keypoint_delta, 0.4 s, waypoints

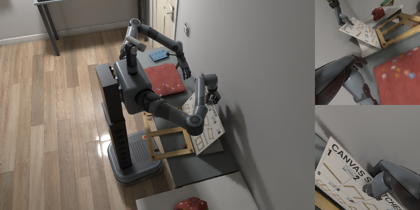R 364 1338 1053, -35 92 -19, 89 39 23, 0, tips 17 37 123, 24 51 123, 6 50 124, -13 50 121. L 212 1445 1427, 0 100 0, -51 1 86, 96, tips 17 20 118, 30 -113 119, 6 -114 121, -19 -114 117. Base. Camera 1575, 1 79 61, 100 -2 0

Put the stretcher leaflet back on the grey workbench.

R506505502499500499499500499t503520492i499491496m500493496r500495498 L499500500502500501501499500t500500500i500500500m500500500r500499500 B500500500
